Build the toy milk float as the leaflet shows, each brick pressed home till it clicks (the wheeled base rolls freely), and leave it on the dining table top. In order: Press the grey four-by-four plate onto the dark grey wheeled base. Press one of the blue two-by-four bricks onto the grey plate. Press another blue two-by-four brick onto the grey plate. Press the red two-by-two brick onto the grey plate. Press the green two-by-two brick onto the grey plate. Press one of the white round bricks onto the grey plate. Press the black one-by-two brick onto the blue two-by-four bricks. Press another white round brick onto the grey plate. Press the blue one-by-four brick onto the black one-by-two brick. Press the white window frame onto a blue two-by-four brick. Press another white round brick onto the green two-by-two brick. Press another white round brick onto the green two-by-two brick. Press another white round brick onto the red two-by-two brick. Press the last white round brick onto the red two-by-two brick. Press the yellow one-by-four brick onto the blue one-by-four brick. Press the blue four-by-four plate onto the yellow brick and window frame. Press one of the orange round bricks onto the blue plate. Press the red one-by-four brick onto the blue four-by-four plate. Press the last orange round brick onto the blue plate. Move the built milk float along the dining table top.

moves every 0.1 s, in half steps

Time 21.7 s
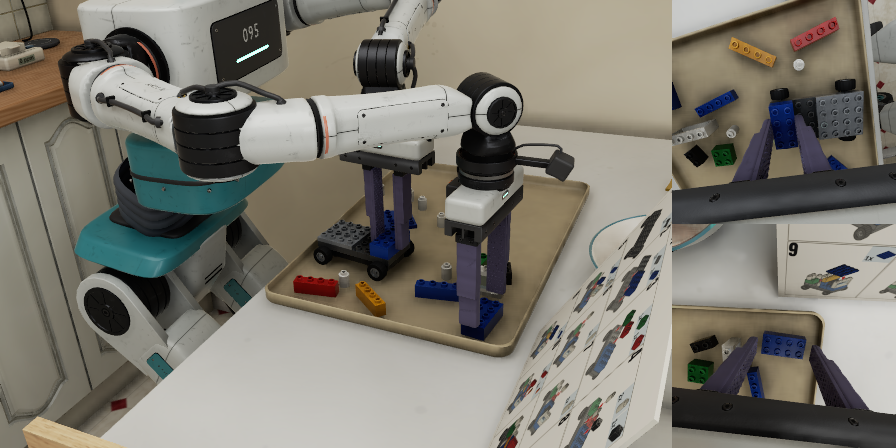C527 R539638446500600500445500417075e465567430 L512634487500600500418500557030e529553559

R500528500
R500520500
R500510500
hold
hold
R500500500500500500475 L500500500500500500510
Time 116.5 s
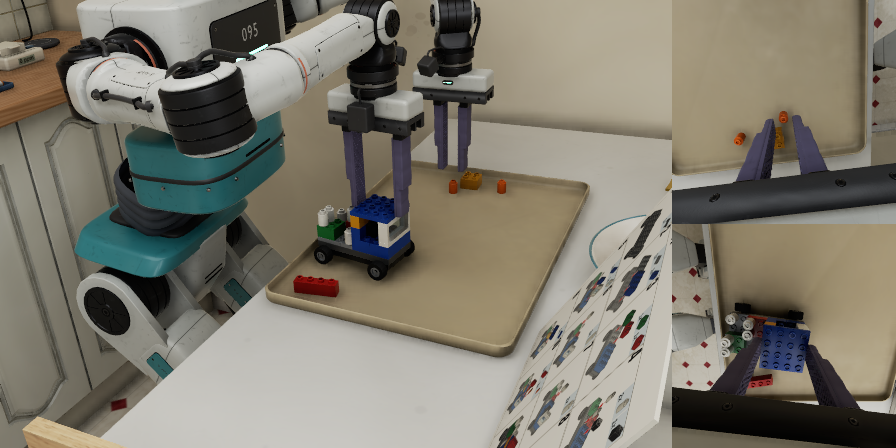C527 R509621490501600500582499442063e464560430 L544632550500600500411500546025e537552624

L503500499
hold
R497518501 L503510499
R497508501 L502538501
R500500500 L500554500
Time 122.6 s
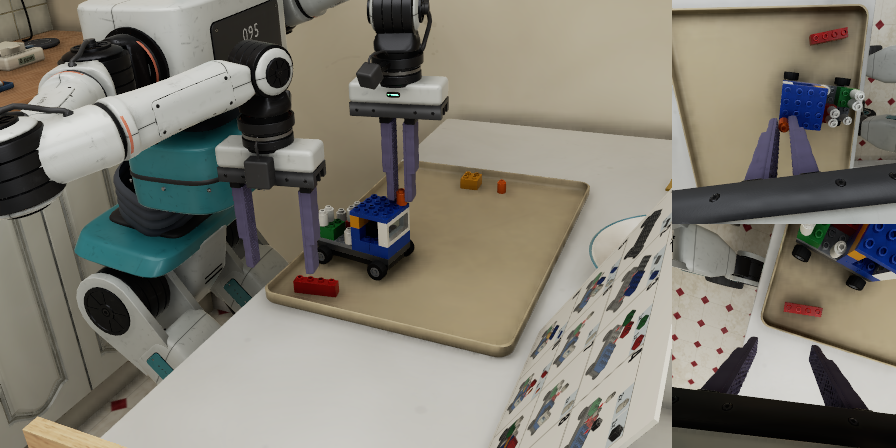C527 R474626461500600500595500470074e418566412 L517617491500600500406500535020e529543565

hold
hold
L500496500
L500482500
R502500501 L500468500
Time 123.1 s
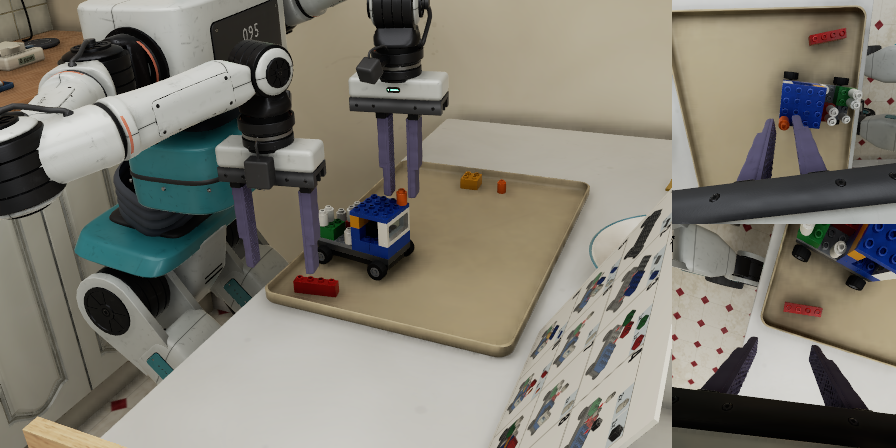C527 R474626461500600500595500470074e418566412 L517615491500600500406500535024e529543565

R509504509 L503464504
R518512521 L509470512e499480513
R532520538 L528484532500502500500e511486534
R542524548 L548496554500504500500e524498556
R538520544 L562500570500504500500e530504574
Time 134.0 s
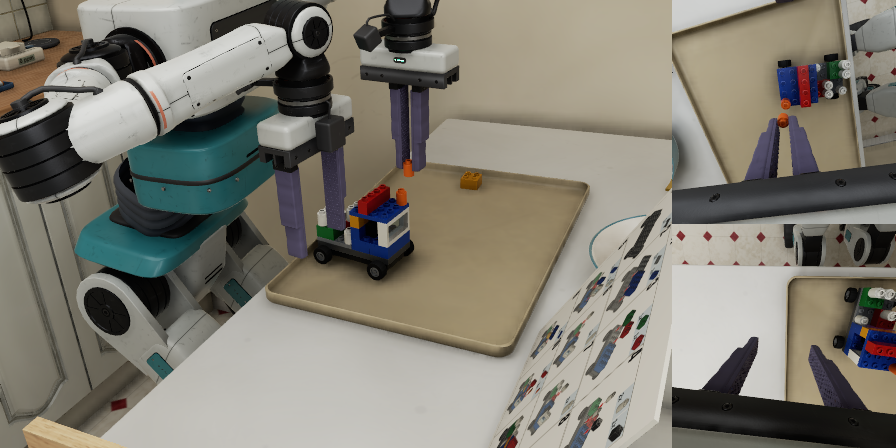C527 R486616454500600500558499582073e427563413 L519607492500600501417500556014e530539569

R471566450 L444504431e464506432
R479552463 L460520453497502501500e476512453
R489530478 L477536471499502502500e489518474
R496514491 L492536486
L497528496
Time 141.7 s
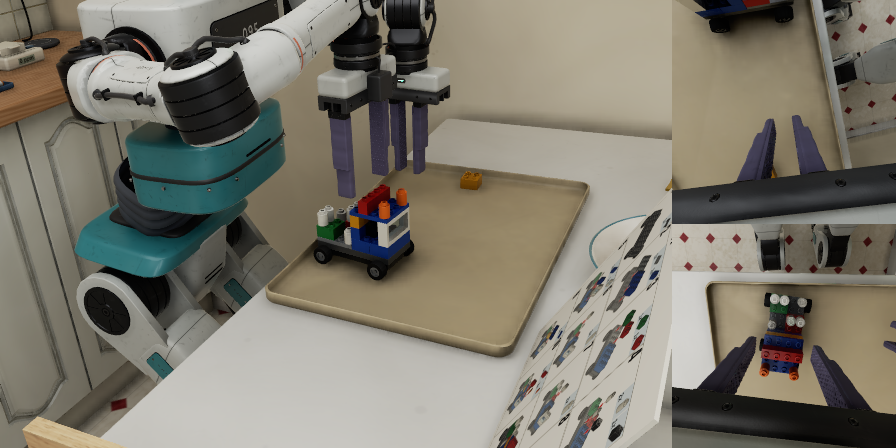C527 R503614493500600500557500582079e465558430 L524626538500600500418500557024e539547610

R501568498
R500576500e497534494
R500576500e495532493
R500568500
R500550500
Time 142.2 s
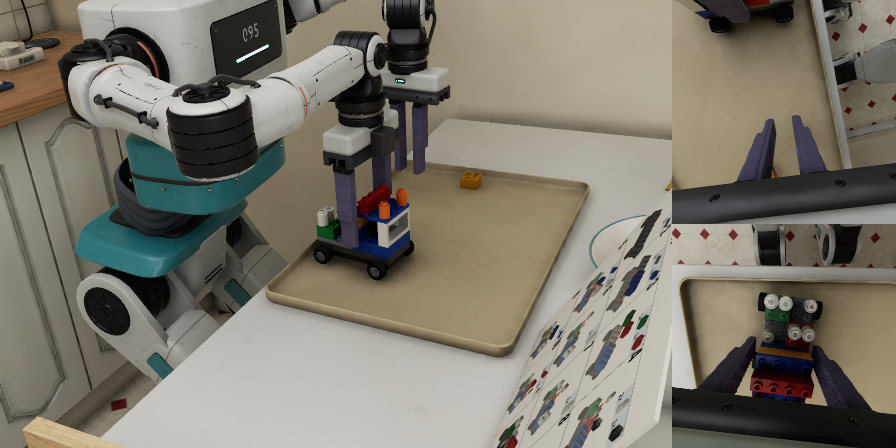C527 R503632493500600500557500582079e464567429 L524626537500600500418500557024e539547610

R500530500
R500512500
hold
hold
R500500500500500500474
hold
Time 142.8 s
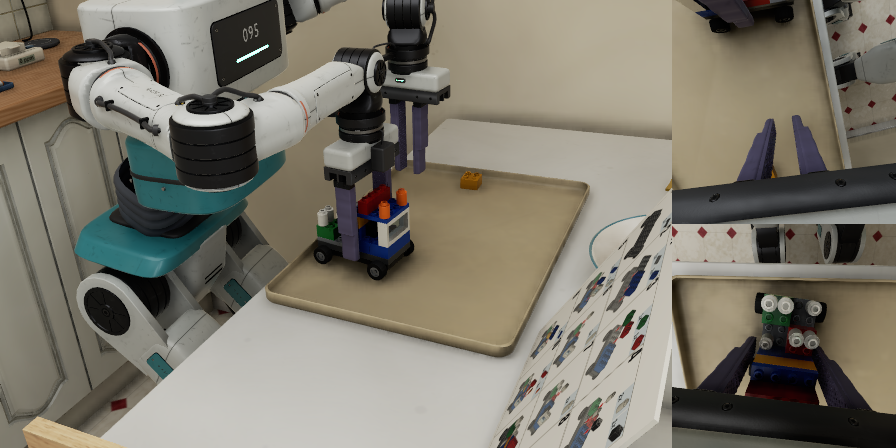C527 R503637493500600500557500582079e464569429 L524626537500600500418500557024e539547610

hold
hold
hold
hold
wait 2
R499482497
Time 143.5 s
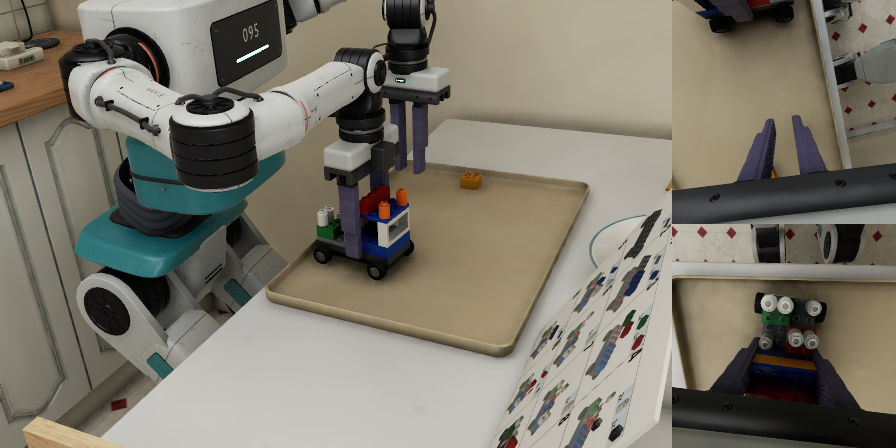C527 R503637493500600500557500582064e464570429 L524626537500600500418500557024e539547610

R497466494
R489460474
R479462447
R465476422
R458492406
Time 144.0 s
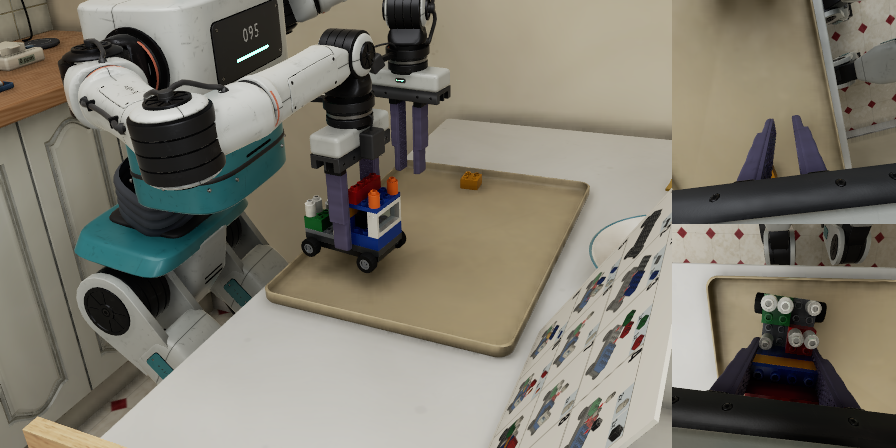C527 R499629482500600500557500582064e453566422 L524626537500600500418500557024e539547610

R456500398
R456500398
R456500398e394498474
R456500398e398498483
R457498399e402500492
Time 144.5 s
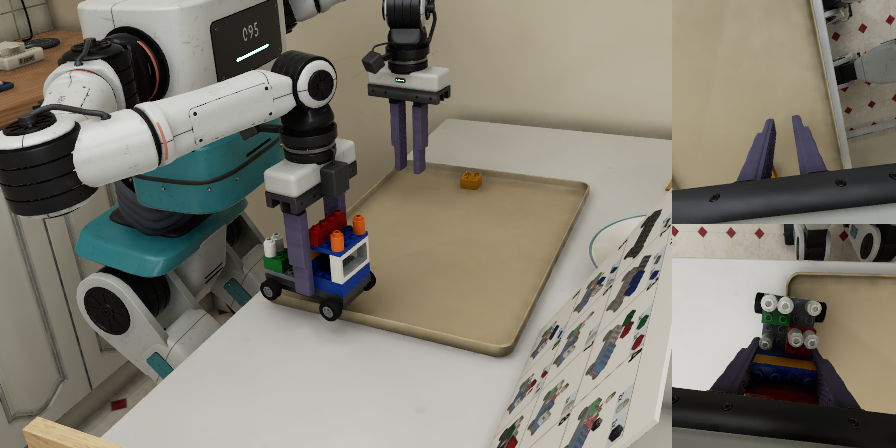C527 R487629457500600500557499582064e423566413 L524626537500600500418500557024e539547610

R458502402e410500498
R464520416
R471538436
R485538465
R495526488
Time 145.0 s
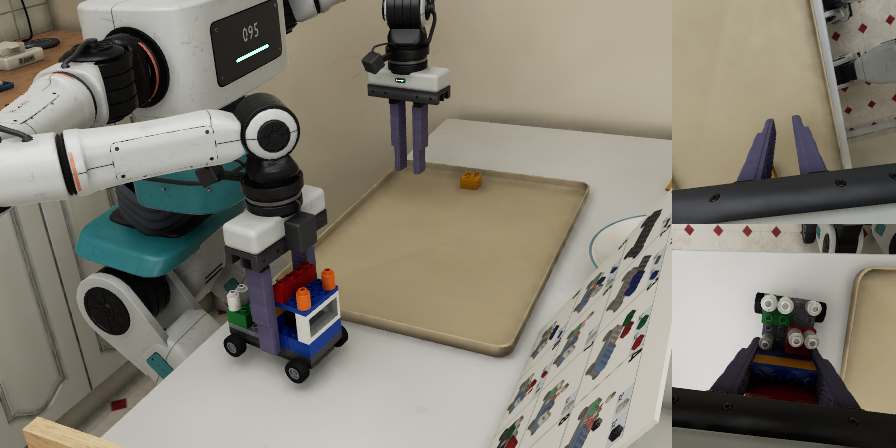C527 R477635434500600500557500582064e405568413 L524626537500600500418500557024e539547610

R501516498 L500500500
R500510500
R500506500
R499504502500502500517
hold
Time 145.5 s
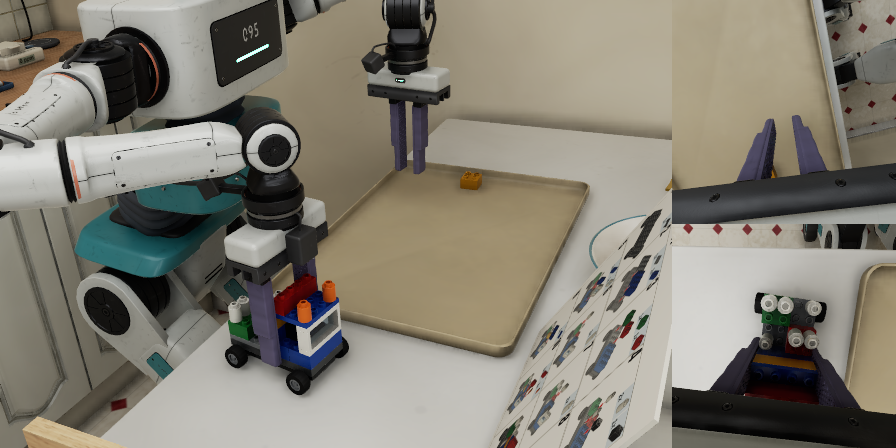C527 R477638434500600500558500582064e405568413 L524626537500600500418500557024e539547610

hold
hold
hold
hold
hold
hold
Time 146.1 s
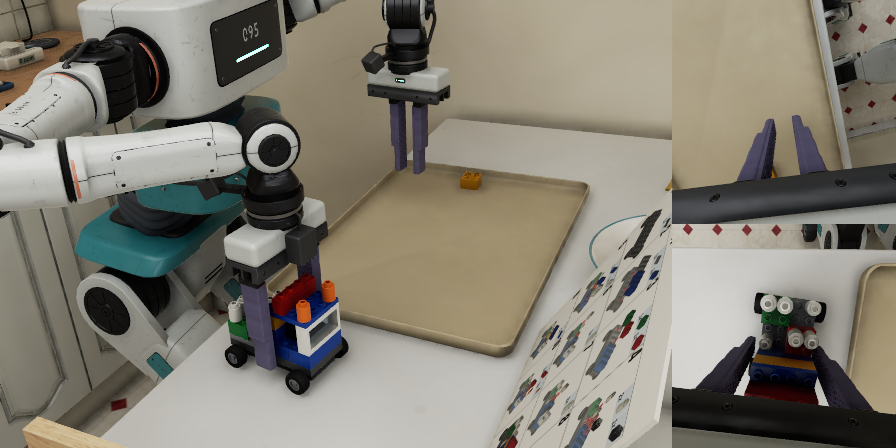C527 R477639434500600500558500582081e405569413 L524626537500600500418500557024e539547610

R501478498 L500500500500500500526
R503452499 L500500500500500500540
R502428501 L500500500500500500540
R500412500 L500500500500500500540
R500406500 L500500500500500500540
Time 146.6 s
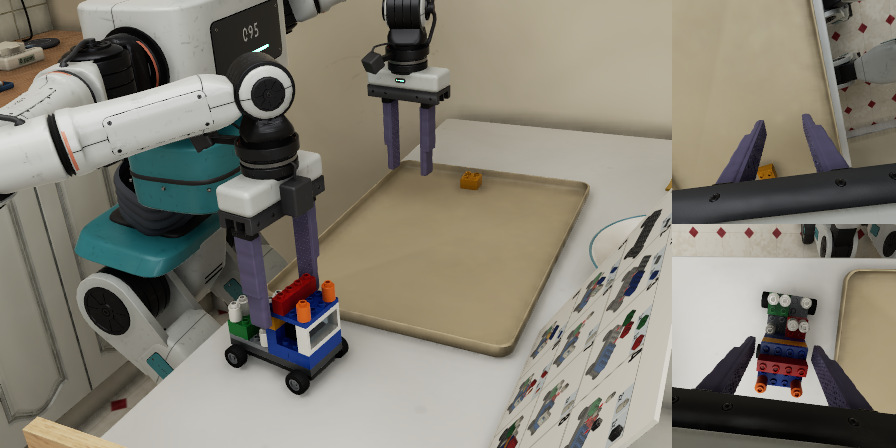C527 R477624434500600500558500582081e406566413 L524626537500600500418500557052e539547610

R497408501 L500500500500500500540
R491422495 L500500500500500500540
R483436486502498501523 L500500500500500500537
R469452474
R455466462500500500540
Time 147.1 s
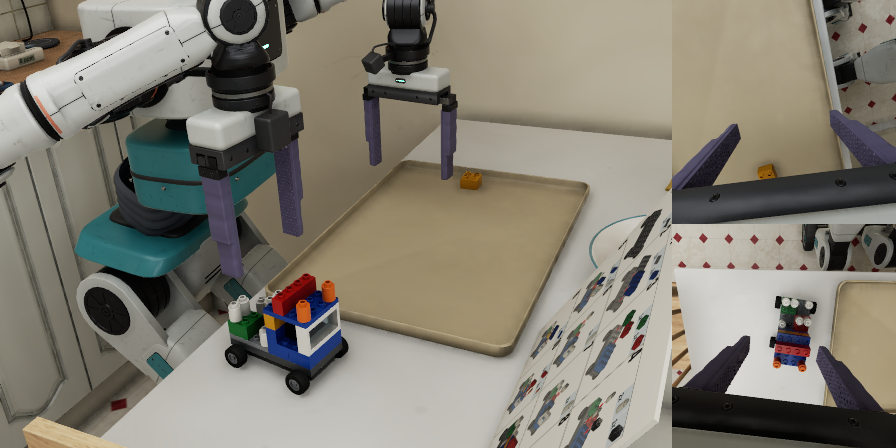C527 R472602429500600500557499582106e405563413 L524626537500600500418500557128e539547610

R451478457500502500533
R457490463499500502500
R475496479
R492500493
hold
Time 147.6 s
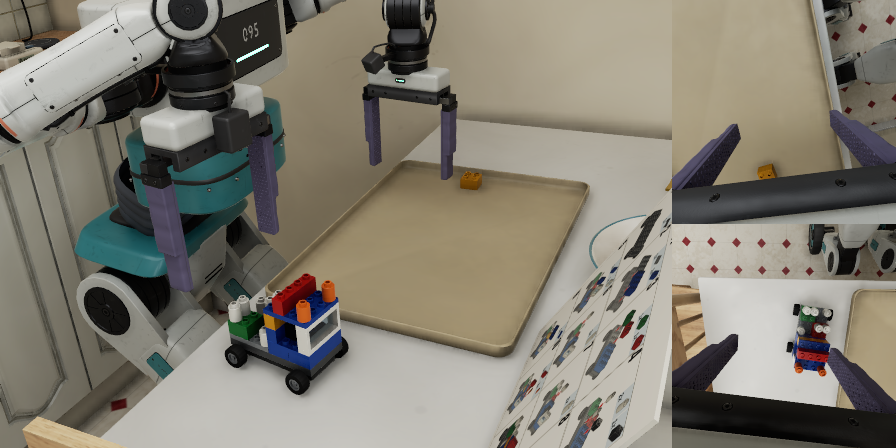C527 R464600423500600500557500582128e396564415 L524626537500600500418500557128e539547610

hold
hold
hold
hold
hold
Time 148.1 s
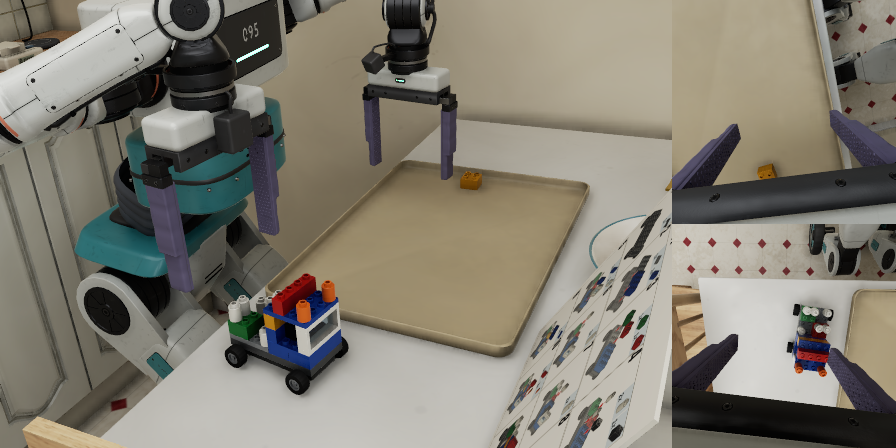C527 R465600423500600500557500582128e396564415 L524626537500600500418500557128e539547610

hold
hold
hold
hold
hold
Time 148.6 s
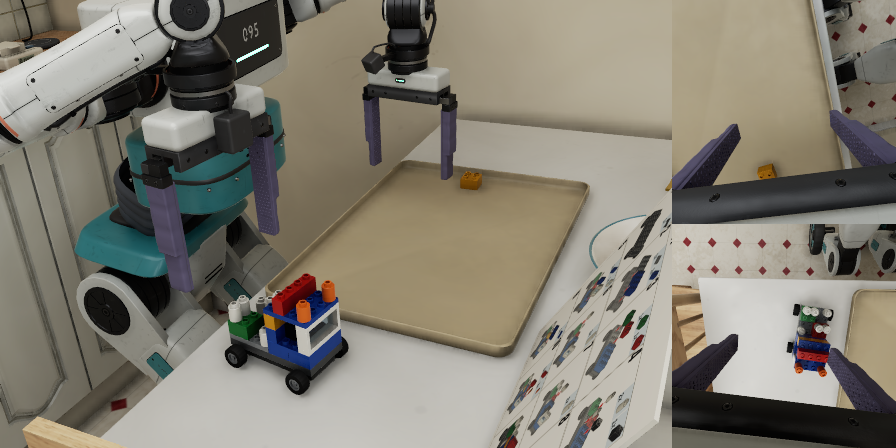C527 R465600423500600500557500582128e396564415 L524626537500600500418500557128e539547610

done
